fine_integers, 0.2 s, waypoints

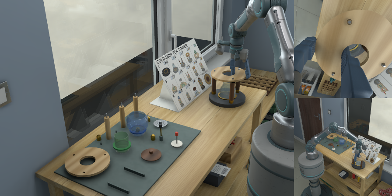R 452 -465 153, 0 -1 -100, 99 16 0, 64. Base. Camera -190 1222 946, 52 -72 -46, -82 -57 -4
45207,-46460,15323,20361,23820,-83,6399,0,0,0

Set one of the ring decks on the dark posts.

45219,-46477,14463,20349,23807,-66,5427,2,0,0
